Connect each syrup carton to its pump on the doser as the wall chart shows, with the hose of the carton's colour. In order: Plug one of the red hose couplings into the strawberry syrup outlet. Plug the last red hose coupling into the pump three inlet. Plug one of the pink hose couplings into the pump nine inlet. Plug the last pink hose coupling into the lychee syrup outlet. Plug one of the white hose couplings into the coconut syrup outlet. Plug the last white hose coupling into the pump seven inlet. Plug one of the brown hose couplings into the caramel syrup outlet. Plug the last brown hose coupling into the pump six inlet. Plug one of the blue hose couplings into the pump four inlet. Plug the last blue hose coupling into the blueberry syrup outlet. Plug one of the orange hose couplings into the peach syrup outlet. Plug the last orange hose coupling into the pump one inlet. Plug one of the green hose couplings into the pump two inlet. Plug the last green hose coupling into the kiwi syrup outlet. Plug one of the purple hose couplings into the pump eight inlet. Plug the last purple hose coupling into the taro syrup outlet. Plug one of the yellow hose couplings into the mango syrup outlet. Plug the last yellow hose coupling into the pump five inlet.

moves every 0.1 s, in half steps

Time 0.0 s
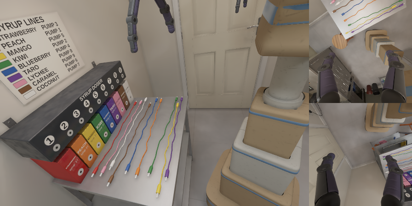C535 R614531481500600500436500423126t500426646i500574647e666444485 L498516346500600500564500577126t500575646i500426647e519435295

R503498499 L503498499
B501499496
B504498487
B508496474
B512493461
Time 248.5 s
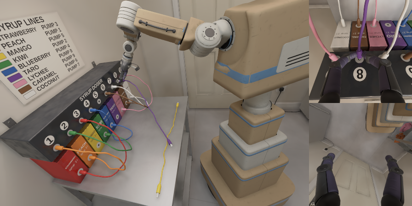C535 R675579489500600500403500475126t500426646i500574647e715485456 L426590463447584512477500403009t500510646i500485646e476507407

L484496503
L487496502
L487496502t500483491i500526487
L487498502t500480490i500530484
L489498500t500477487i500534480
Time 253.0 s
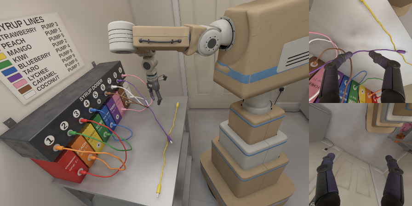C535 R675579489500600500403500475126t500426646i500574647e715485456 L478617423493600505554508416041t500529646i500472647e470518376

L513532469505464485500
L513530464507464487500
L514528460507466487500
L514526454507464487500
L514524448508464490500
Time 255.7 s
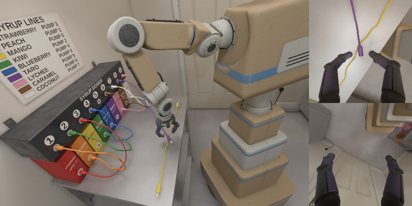C535 R675579489500600500403500475126t500426646i500574647e715485457 L488637375495598520596499528041t500529646i500472647e477514359

L504526499495500521500
L504528501494500523500t500496500i500505500
L503524499495500521500t500498500i500505500e477572522
L503518499496500518500i500505500e480566527
L505514498495500513500t500493498i500510497e484562522
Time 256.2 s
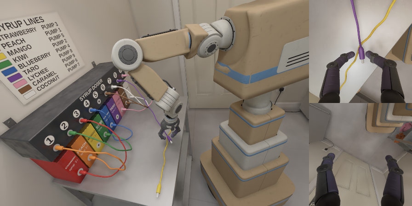C535 R675579489500600500403500475126t500426646i500574647e715485456 L488644376478596515595517528025t500521646i500479647e472530363

L512508502t500499500i500502500
L518502502t500493498i500511496
L523498506t500502501i500498501
L525496507
L516500503505498493500
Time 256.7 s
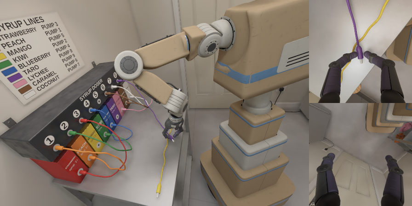C535 R675579489500600500403500475126t500426646i500574647e715485457 L492645377475596514594520527017t500518645i500484645e471539366

L504502501505500485500t500502501i500497501e500464500
L497502497507500481500
L498500495505500480500
L499500497503500486500
hold
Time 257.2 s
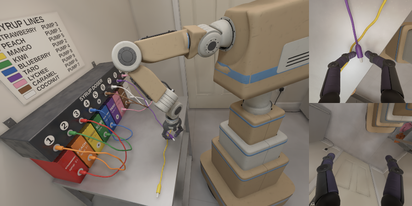C535 R675579489500600500403500475126t500426646i500574647e715485456 L493646377488598518596507529021t500519646i500481646e471530365

hold
hold
Lt500501500
hold
hold
L501500498
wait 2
L501502498501500496500t500496500i500504500
L499504497503500491500
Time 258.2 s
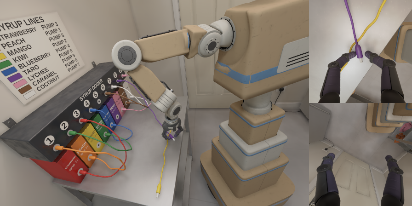C535 R675579489500600500403500475126t500426646i500574647e715485457 L493646377490598518596505528021t500519646i500481646e471529365

L499504497503500492500i500505500
Lt500496500i500505500
hold
L501504498t500501500i500501500
Lt500495498i500509497
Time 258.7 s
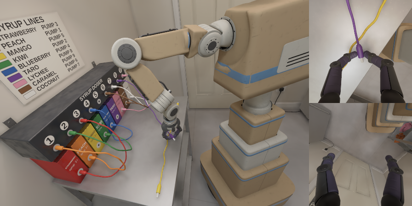C535 R676579489500600500403500475126t500426646i500574647e715485457 L492646377494598520596500529014t500516646i500485647e471528365

Lt500489495i500518492
Lt500484493i500523489
L501500498i500521490
L501496498
L501492498
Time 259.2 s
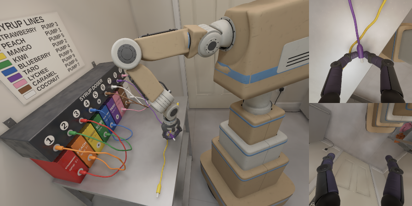C535 R675579489500600500403500475126t500426646i500574647e715485456 L493647377494598520596500528010t500514645i500488645e471528365

L501488498t500490496i500514494
L503484499t500494498i500508497
L503484499
L503488499
hold
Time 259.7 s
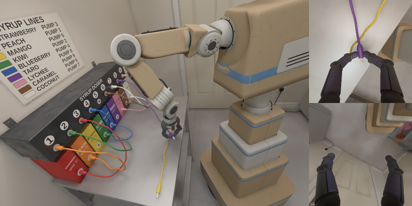C535 R675579489500600500403500475126t500426646i500574647e715485456 L493644377494598520596500529011t500515645i500487646e472525365

hold
L501498498
hold
L492496497500506500500
L484492497500512500500
L478490496500518500500
